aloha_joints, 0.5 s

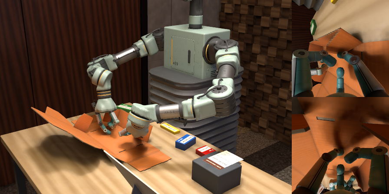R joints 68 23 -75 98 -139 100 64, 504 -21 17, 7 25 -97, -91 40 4, 11, tips 0 3 145, 17 9 108, -16 10 109. L joints 73 42 -89 88 151 -81 -21, 442 98 41, -36 -66 -65, -36 75 -56, 11, tips 0 -2 145, 16 -9 108, -17 -10 109. Torso joints 296. Base. Camera 1166 1147 657, -56 -76 -34, -80 60 -1
[1.279, 0.726, -1.562, 1.542, 2.634, -1.412, -0.361, 0.08, 0.000, -0.002, 0.145, 0.016, -0.009, 0.108, -0.017, -0.010, 0.109, 1.183, 0.399, -1.305, 1.702, -2.434, 1.747, 1.113, 0.08, 0.000, 0.003, 0.145, 0.017, 0.009, 0.108, -0.016, 0.010, 0.109, 0.296, 0.000, 0.000, 0.000]

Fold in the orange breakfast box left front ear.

[1.245, 0.725, -1.563, 1.606, 2.574, -1.347, -0.353, 0.07, 0.000, 0.000, 0.147, 0.016, -0.009, 0.108, -0.017, -0.010, 0.109, 1.167, 0.395, -1.314, 1.692, -2.440, 1.737, 1.112, 0.13, 0.000, -0.014, 0.154, 0.017, 0.009, 0.108, -0.016, 0.009, 0.109, 0.295, 0.000, 0.000, 0.000]
